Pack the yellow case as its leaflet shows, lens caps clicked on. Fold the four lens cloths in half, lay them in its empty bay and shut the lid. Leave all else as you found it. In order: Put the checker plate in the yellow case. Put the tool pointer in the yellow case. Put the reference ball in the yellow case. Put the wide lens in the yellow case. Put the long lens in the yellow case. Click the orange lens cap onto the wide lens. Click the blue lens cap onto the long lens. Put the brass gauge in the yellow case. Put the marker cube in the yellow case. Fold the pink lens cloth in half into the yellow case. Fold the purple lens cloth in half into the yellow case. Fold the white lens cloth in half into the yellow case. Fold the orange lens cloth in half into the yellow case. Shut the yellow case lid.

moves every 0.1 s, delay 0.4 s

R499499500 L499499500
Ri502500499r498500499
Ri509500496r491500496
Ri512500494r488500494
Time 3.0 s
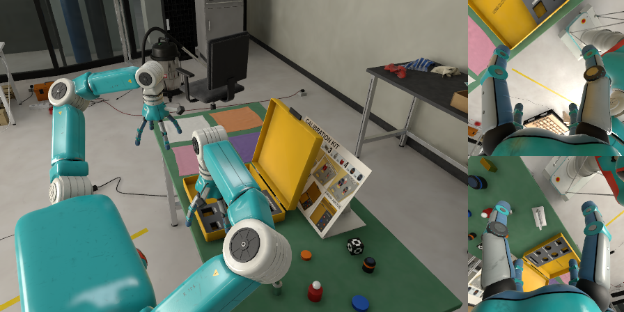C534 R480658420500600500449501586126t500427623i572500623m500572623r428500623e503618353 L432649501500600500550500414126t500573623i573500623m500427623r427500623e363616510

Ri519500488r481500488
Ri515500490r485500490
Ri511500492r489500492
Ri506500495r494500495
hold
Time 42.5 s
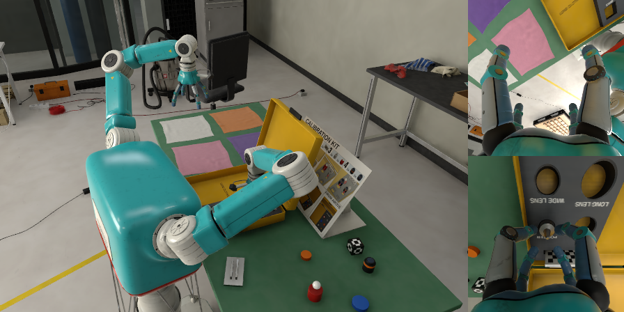C534 R513716493500600500541500591041t500473624i527500623m500527624r472500624e532634429 L451649573500600500551500414126t500573623i573500623m500427623r427500623e382616581

R519498461e504502459
R519499461t500498500i502500500m500503500r497500500e501503459
R520499461
R520498462t500498500i503500500m500502500r497500500
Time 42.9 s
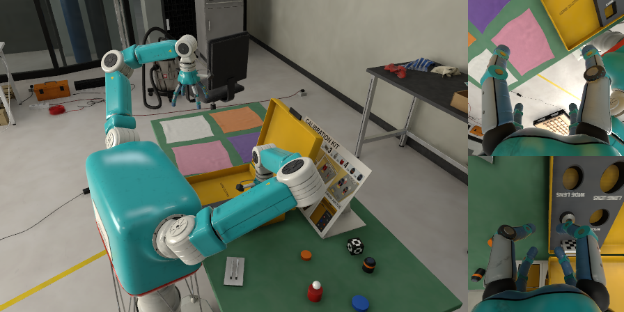C534 R519709480500600500541500591046t500470624i530500623m500529624r470500624e534630414 L451649573500600500551500414126t500573623i573500623m500427623r427500623e382616581

R519499462i502500500
R519499461t500498500i502500500m500502500r498500500
R520499461e490505461
R520499462t500498500i502500500m500502500r498500500
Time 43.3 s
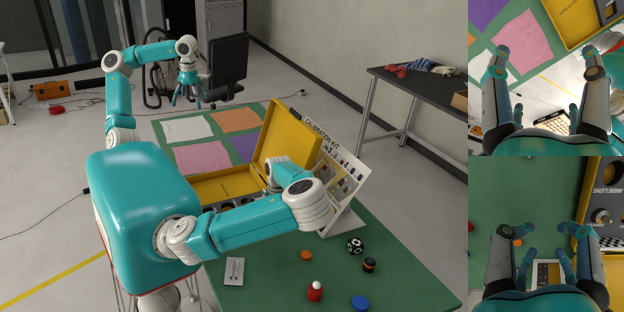C534 R528709464500600500541500591051t500468624i532500623m500532624r468500624e534631395 L451649573500600500551500414126t500573623i573500623m500427623r427500623e382617581

R519498462
R519499461t500498500i503500500m500503500r498500500
R520499462
R520499461t500497500i503500500m500503500r497500500
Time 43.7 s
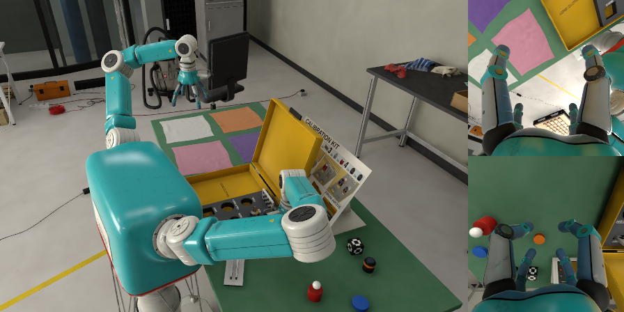C534 R536709447500600500541500591055t500466624i534500623m500534624r466500624e531634377 L451649573500600500551500414126t500573623i573500623m500427623r427500623e382616581

R520499461
R519501463
R515506471
R510512479
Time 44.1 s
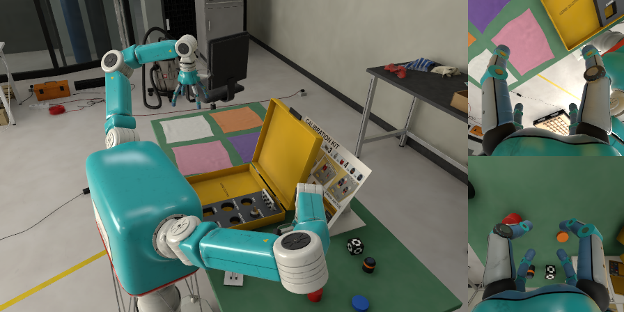C534 R544709431500600500541500591060t500464624i536500623m500537624r464500624e525638362 L451649573500600500551500414126t500573623i573500623m500427623r427500623e382616581

R505514489
R501512497
R499507500
hold
